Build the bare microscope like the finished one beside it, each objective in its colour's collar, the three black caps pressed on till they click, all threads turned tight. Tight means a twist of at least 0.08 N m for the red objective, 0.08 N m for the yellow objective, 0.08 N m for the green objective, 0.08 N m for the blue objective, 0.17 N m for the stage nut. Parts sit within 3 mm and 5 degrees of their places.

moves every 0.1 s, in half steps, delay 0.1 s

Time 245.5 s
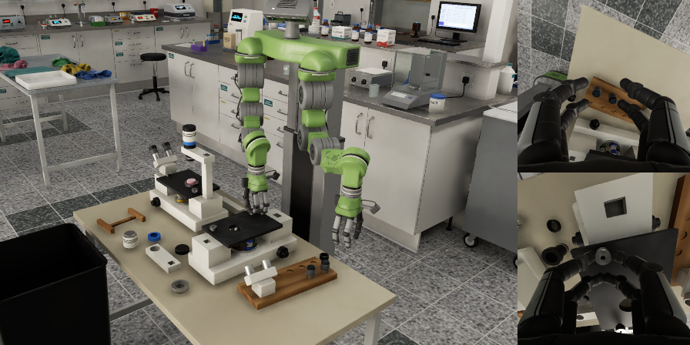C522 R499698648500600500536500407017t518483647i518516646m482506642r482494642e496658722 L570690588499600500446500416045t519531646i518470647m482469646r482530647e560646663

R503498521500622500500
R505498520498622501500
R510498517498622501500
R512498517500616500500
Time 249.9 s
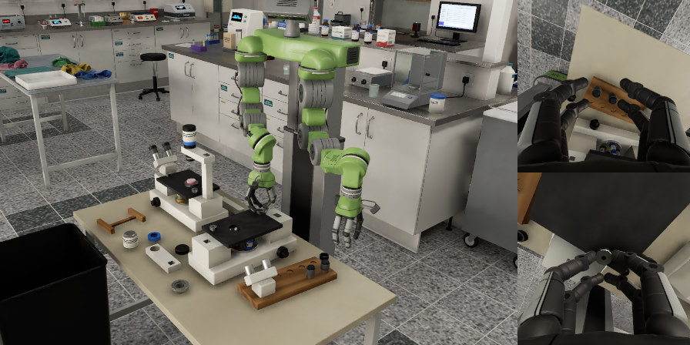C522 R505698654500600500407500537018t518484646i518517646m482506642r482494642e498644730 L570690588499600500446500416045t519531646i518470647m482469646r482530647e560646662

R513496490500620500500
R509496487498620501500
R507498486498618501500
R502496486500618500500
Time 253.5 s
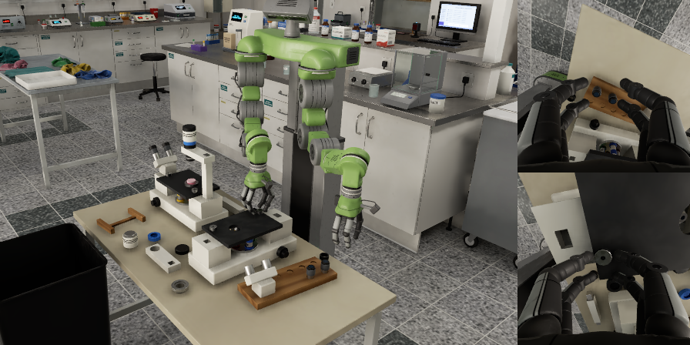C522 R501698653500600500413500450029t518477647i518522646m482521646r482479646e497664725 L570690588499600500446500416045t519531646i518470647m482469646r482530647e560646663

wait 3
R500498504
hold
R500498504
hold
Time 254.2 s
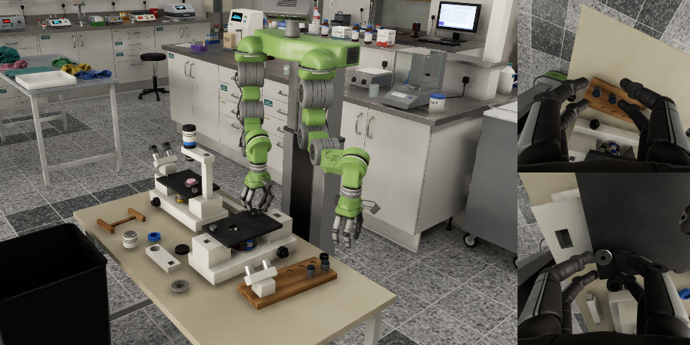C522 R501698653500600500413500450029t518477647i518523646m482523647r482478646e497664725 L570690588499600500446500416045t519531646i518470647m482469646r482530647e560646662

hold
R495496498500454500500
R490496493500408500500
R489496490500386500500
R491498491500392500500t500503500i500498501m500497500r500502501
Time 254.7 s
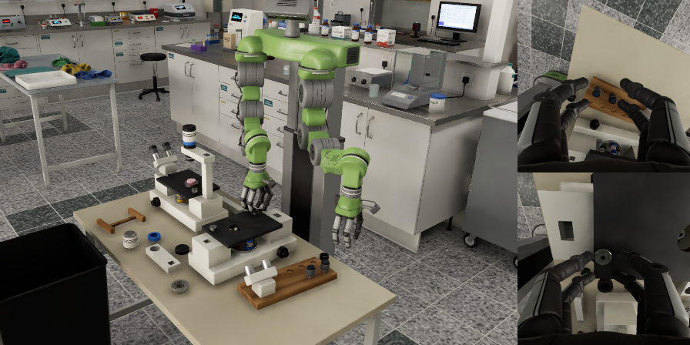C522 R500698653500600500433500426029t518477647i518523646m482523647r482478646e496662725 L570690588499600500446500416045t519531646i518470647m482469646r482530647e560646662

R495498494498428501500t500505500i500496501m500495500r500504501
Rt500505500i500496500m500495500r500505500
Rt500505500i500494500m500495500r500506500
Rt501500500i500494500m500495500r500506500
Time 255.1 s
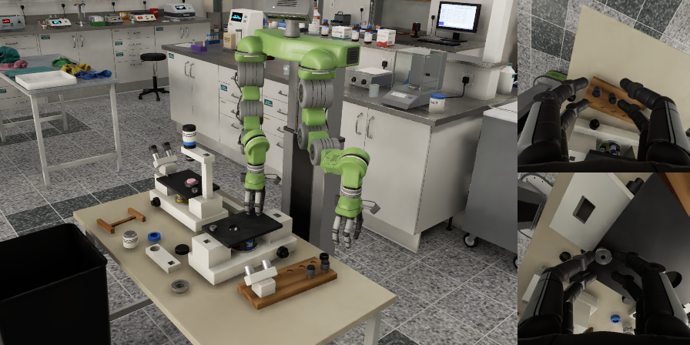C522 R499698651500600500479500402022t518481647i518520647m482519647r482481647e496661724 L570690588499600500446500416045t519531646i518470647m482469646r482530647e560646663

Ri500499500m500495500r500505500
Rm500494500r500506500
Ri500500499m500494500r500506500
Rm500494500r500506500
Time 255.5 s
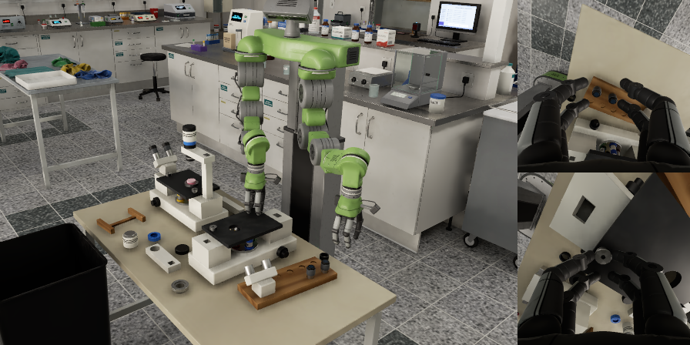C522 R499698651500600500478500402022t519481647i518518647m482513647r482487647e496661724 L570690588499600500446500416045t519531646i518470647m482469646r482530647e560646662

Rm500494500r500506500
Rt500502499i500497499m500498499r500502499
Rt500514494i500480492m500483490r500518490
Rt499526488i500464481m500468478r500532478
Rt499532482i500456471m500460468r500540468
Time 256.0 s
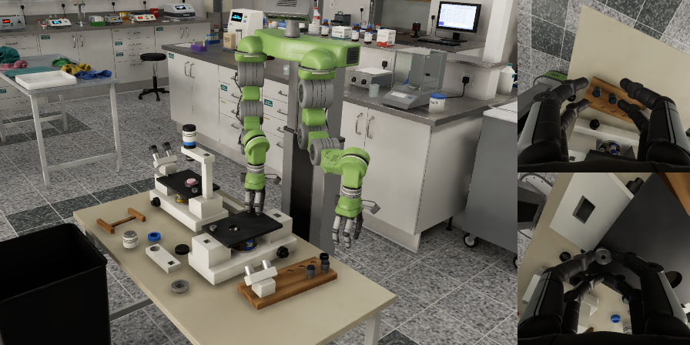C522 R499698651500600500478500402017t519483646i518516646m482505645r482495645e496661724 L570690588499600500446500416045t519531646i518470647m482469646r482530647e560646663

R500496504500504500500t500531482
R501496506500522500500m500461470
R502496510500544500500
R502496510500556500500
R502496510499556498500
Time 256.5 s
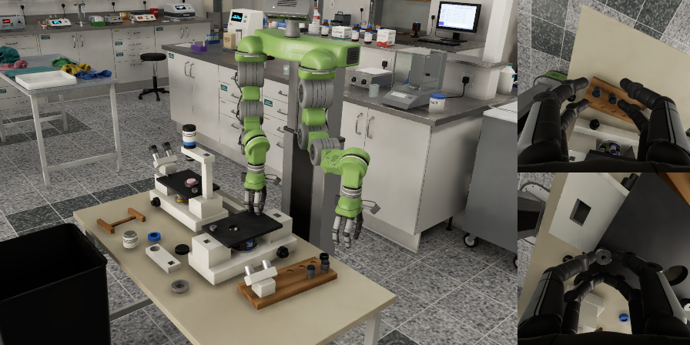C522 R499698651500600500464500407016t518484646i518516646m482505645r482495645e496661724 L570690588499600500446500416045t519531646i518470647m482469646r482530647e560646663

R501496508499536498500
R500496504500516500500
hold
hold
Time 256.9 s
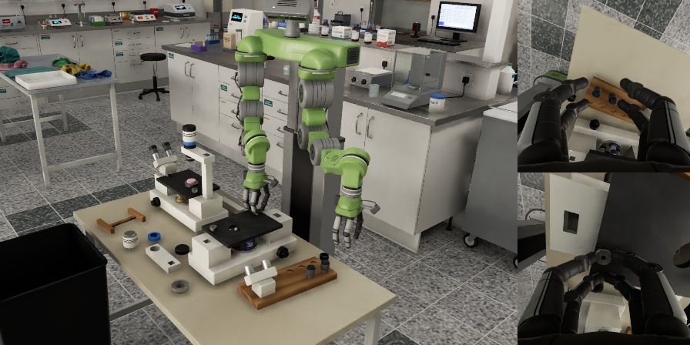C522 R500698652500600500441500419017t517484646i518516646m482504645r482495645e496662725 L570690588499600500446500416045t519531646i518470647m482469646r482530647e560646663

Rt501524488i499465480m500469479r500531478
Rt501509497i500487496m500488495r500512495
Rt500499500i500500501m500500501r500500501
Rt500499500i500501500m500501500r500499500
Rt500499499i500502499m500501499r500499499
Rt500499499i500502499m500501499r500499499
